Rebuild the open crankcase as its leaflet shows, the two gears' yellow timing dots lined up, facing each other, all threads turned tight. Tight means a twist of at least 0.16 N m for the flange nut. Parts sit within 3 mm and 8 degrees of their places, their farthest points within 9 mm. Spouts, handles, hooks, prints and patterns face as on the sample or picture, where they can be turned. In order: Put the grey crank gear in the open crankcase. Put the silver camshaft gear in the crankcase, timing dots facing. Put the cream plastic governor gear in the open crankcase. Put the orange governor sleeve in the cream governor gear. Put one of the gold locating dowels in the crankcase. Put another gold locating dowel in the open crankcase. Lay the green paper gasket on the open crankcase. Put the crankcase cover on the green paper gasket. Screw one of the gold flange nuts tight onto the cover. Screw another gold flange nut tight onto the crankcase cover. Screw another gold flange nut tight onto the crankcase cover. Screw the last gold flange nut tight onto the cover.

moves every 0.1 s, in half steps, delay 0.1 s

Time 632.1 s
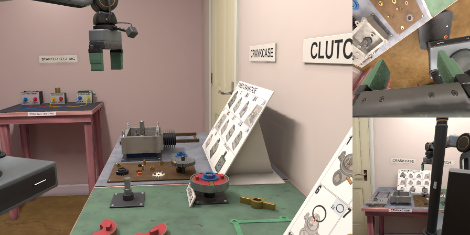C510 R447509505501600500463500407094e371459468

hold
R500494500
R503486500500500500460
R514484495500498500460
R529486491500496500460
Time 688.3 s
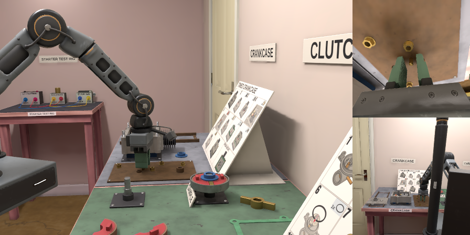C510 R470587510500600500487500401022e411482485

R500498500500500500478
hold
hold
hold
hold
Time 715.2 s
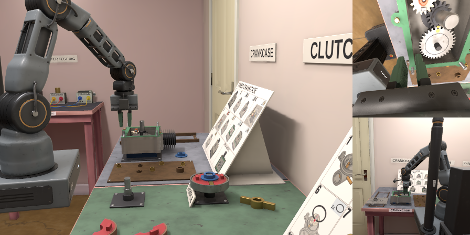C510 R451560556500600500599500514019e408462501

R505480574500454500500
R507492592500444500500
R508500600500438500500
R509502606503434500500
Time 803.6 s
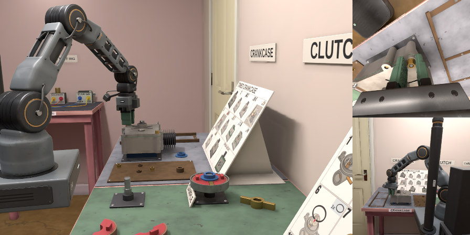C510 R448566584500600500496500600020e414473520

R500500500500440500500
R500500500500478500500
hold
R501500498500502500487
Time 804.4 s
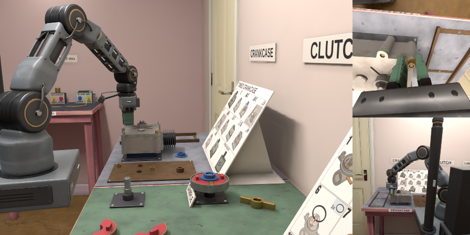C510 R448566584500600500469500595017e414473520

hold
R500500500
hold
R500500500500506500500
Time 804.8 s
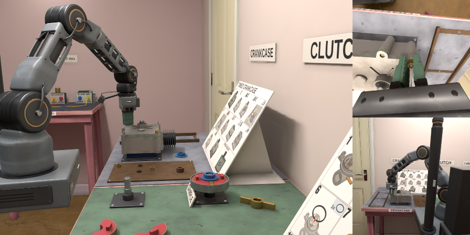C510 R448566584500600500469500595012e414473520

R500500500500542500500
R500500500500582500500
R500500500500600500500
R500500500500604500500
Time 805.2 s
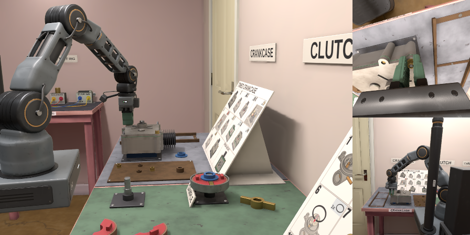C510 R448566584500600500520500598012e414473520

R500500500500604500500
R500500500500602500500
R500500500500602500500
R500500500500602500500
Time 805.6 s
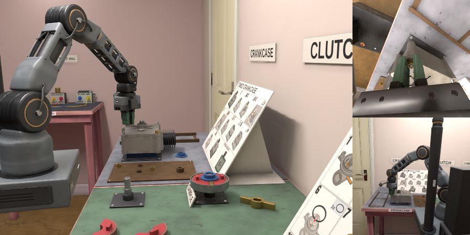C510 R448566584500600500588500547012e414473520

R500500500500604500500
R500500500500604500500
R500500500500602500500
R500500500500604500500
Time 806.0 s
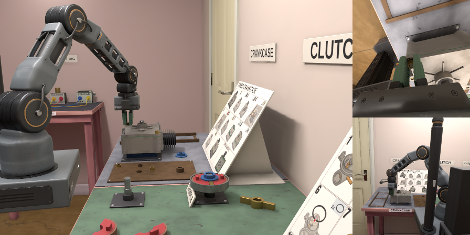C510 R448566584500600500595500470012e414473520

R500500500500602500500
R500500500500602500500
R500500500500604500500
R498500499500602500500
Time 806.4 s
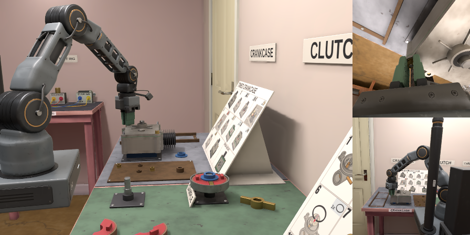C510 R448566584500600501547500412012e414473520

R498500499500604500500
R498500499500604500500
R500500500500602500500
R500500500500594500500
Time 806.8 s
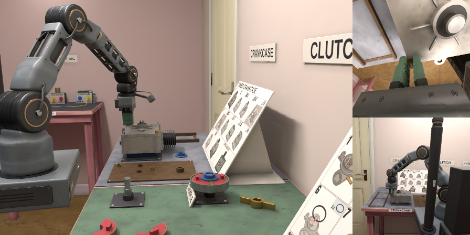C510 R448566584500600501480501402012e414473520

R500500500500560500500
R500500500500524500500
hold
hold
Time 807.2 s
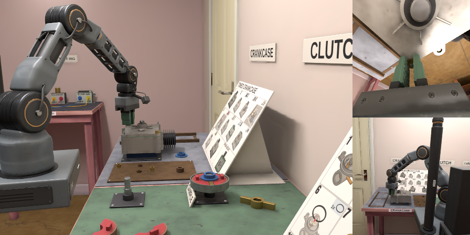C510 R448566584500600500456501410012e414473520

R500500500500504500510
R500500500500502500508
hold
hold
R500500500500502500500
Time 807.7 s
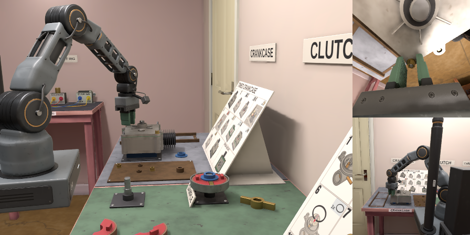C510 R448566584500600500455501411021e414473520

hold
hold
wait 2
R500492500
R500482497
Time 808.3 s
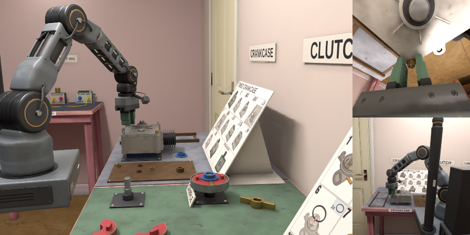C510 R448565584500600500455500411020e414473520

R499468494500498500500
R500458490500492500505
R501462478500482500500
R500474463500472500500
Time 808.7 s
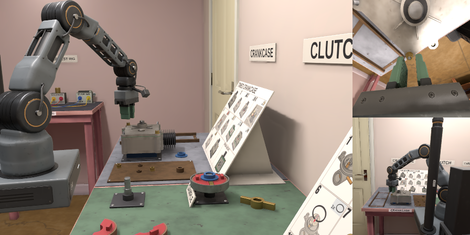C510 R448558581500600501461501408025e412469515

R500486446500460500500
R501494431500448500500
R502500417500438500500
R502500407500430500500
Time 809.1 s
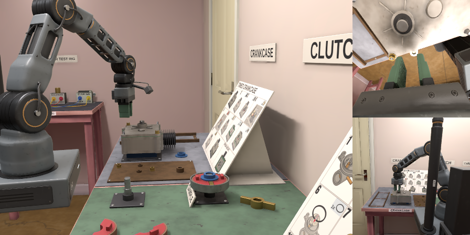C510 R449557564500600501505501400025e408464505

R501500404498424499500
R502500400497422500500
R502500397499422502500
R502502400500422500500
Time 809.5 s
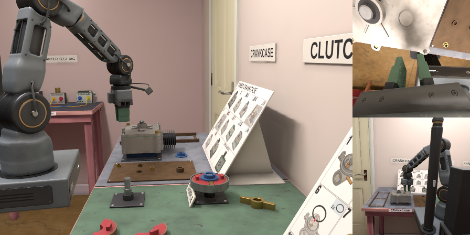C510 R449557545500600501553501415025e403460492

R501508404498426499500
R501516414498432499500
R502534427498442499500
R501550441497456500500
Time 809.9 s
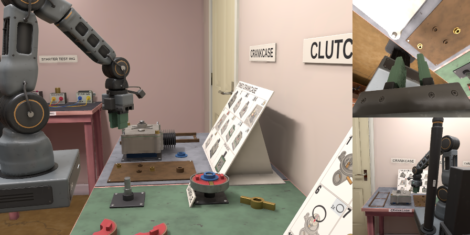C510 R449561525501600501588500453025e397458484

R501560461497468500500
R501564476500480500500
R499560484500490500500
R500548493500496500500
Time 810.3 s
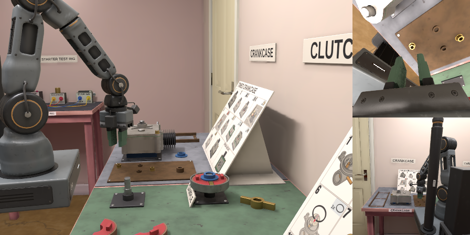C510 R449575519500600500595500468025e405459488

R500536497
R500524500
R500514500
R500508500
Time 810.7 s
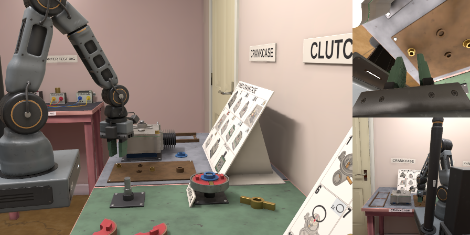C510 R449581519500600500595500469025e410461492

hold
hold
hold
R500506500500498500500
R500512500
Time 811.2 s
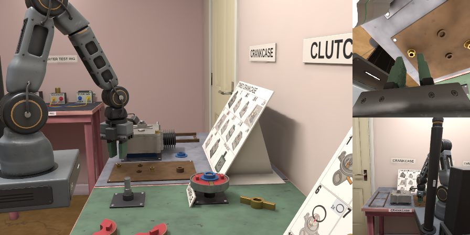C510 R449582519500600500595500470025e410461492

R500522500
R500530500
R501528498
R501522498
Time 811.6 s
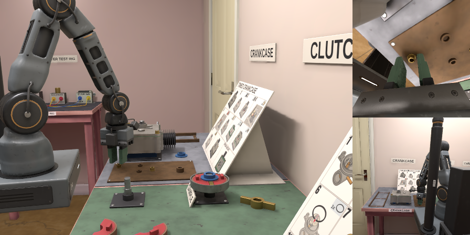C510 R449588519500600500595500470025e415463496

R500514500
hold
R500502500
R500502500500498500482
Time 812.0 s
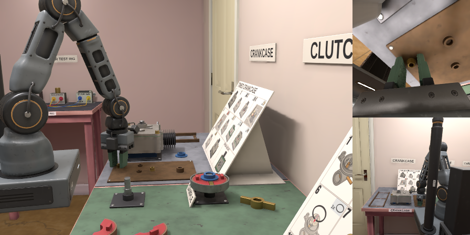C510 R449589519500600500595500470025e417464497

hold
hold
hold
hold
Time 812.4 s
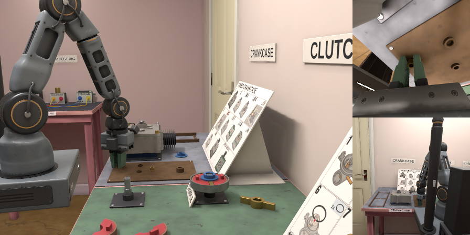C510 R449589519500600500596500471012e417464497

hold
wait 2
R500490500
R500478500
R500462500
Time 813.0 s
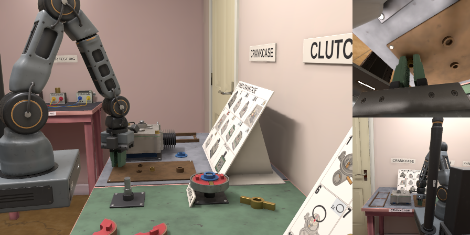C510 R449587519500600500596500471012e415463496

R500444500
R500424500
R502410501500498500500
R501408506500484500500
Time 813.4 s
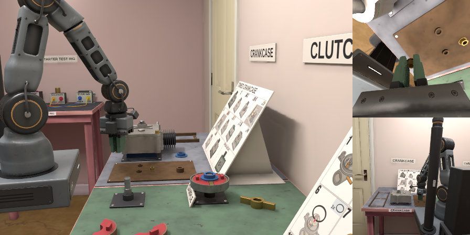C510 R449568519500600501596500473012e402459486

R500416513500466500500
R501442518500452500500
R503472522499440502500
R503490527499428502500
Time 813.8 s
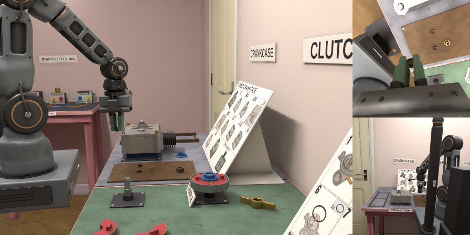C510 R449558522500600500600500506012e395458482

R501498528500420500500
R502500531500412500500
R502500534500408500500
R504500535502406501500
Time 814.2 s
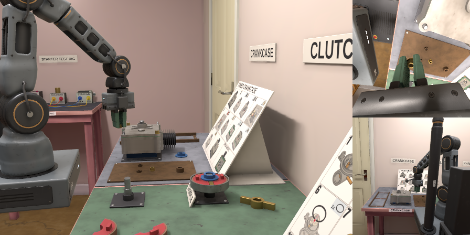C510 R450557529500600500576500565012e398458485

R502500534502404501500
R502500534500406500500
R501500533500406500500
R502500531500416500500
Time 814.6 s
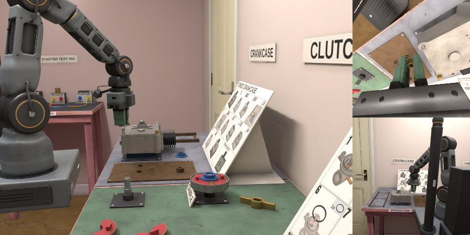C510 R450557537500600499513501599012e401459489

R503500527501428498500
R503504520503442500500
R500506513502458501500
R500512507500474500500
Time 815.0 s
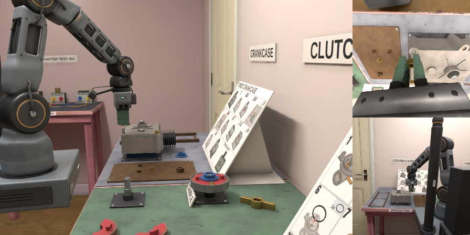C510 R451558541500600500468500595012e403460491

R499518504500486500500
R500516503500494500500
R502510501
R500504500
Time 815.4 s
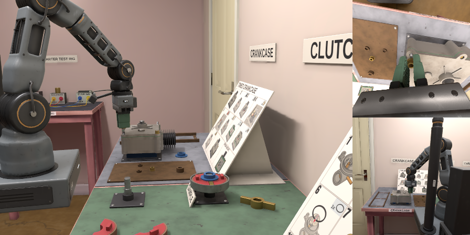C510 R451561542500600500462500592012e405460493

hold
hold
R500504500
R500510500
R500514500
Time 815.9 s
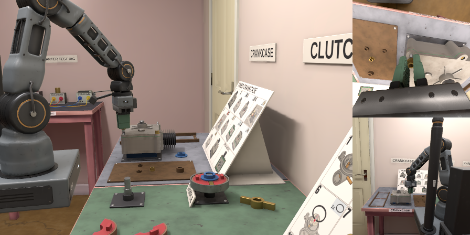C510 R451562542500600500462500593012e405460494

R500514500
R501514498
R501512498
R500506500
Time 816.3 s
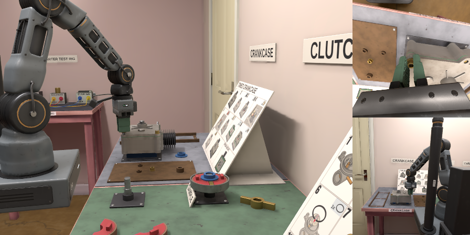C510 R451565542500600500462500593012e406461495

hold
hold
R498502499500544500500
R498502499500588500500
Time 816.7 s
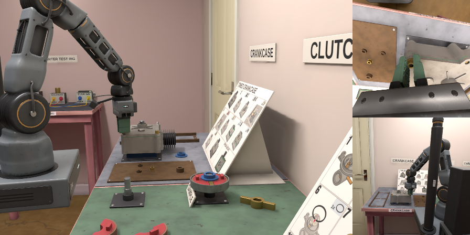C510 R451565542501600500475500597012e406461495

R498500499500604500500
R498500499500606500500
R498500499500606500500
R500500500500604500500
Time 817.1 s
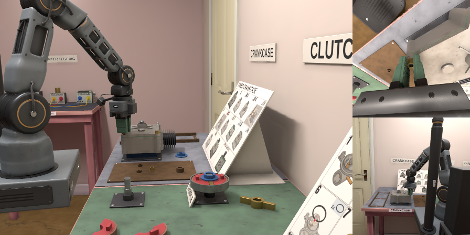C510 R451565542500600500560500580012e406461495

R500500500500604500500
R500500500500602500500
R500500500500604500500
R500500500500604500500
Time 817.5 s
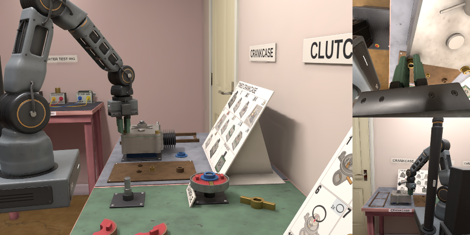C510 R451565542500600500599500514012e407461495

R500500500500604500500
R500500500500604500500
R500500500500604500500
R500500500500604500500
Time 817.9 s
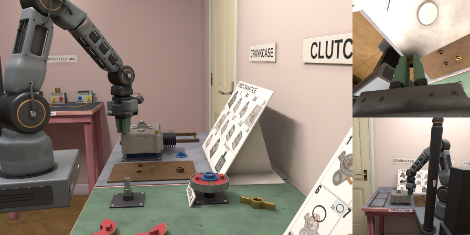C510 R451565542500600500585500448012e406461495

R500500500500606500500
R500500500500606500500
R500500500500602500500
R500500500500604500500
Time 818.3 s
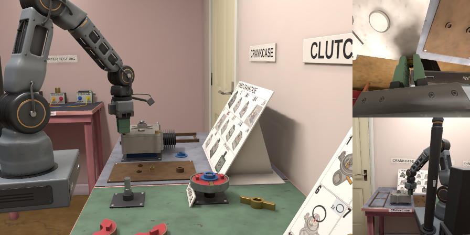C510 R451565542500600501523501403012e406461495

R500500500500604500500
R500500500500604500500
R500500500500606500500
R501500498500604500500
